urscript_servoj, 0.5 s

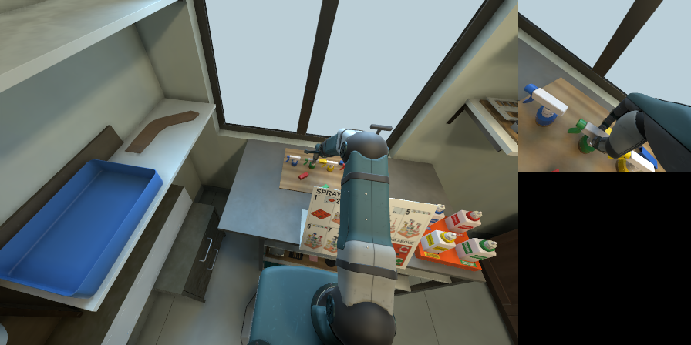R joints 0 62 77 3 8, 754 22 72, 1 8 -100, 99 -11 0, 3, tips 15 33 124, 16 57 125, 6 44 71. Torso joints 671. Base. Camera 14 187 855, 60 11 -79, 19 -98 0
servoj([-0.0033, 1.0781, 1.3494, 0.0600, 0.1415])
rq_move(248)
set_thumb([0.015, 0.033, 0.124])
set_index([0.016, 0.057, 0.125])
set_middle([0.006, 0.044, 0.071])
set_torso([0.671])
set_base([0.000, 0.000, 0.0000])

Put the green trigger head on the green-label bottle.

servoj([-0.0317, 1.0775, 1.3559, 0.0236, -0.3593])
rq_move(254)
set_thumb([0.016, 0.043, 0.121])
set_index([0.018, 0.047, 0.122])
set_middle([0.006, 0.044, 0.066])
